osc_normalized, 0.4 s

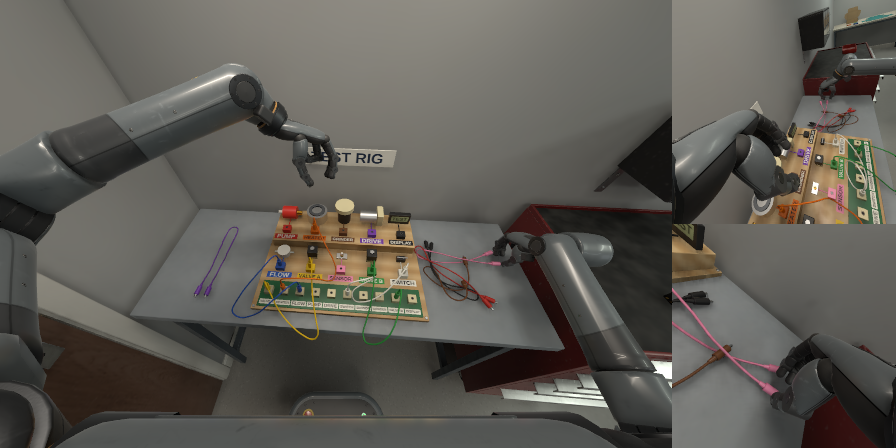R 516 -526 44, -1 0 -100, 100 -4 -1, 22, tips 17 28 124, 25 66 124, 6 66 124, -13 41 67. L 550 37 332, -28 -20 -94, -58 81 0, 37, tips 17 -20 123, 26 -73 124, 6 -73 125, -13 -40 66. Base. Head 0 49. Camera 129 0 645, 66 0 -75, 0 -100 0

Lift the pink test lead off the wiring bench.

[0.013, 0.019, -0.150, 0.000, 0.000, 0.000, 0.54, 0.000, 0.000, 0.000, 0.000, 0.000, 0.000, 0.000, 0.000, 0.000, 0.000, 0.000, 0.000, 0.000, 0.000, 0.000, 0.000, 0.000, 0.000, 0.24, 0.000, 0.000, 0.000, 0.000, 0.000, 0.000, 0.000, 0.000, 0.000, 0.000, 0.000, 0.000, 0.000, 0.000, 0.000, 0.000, 0.000]
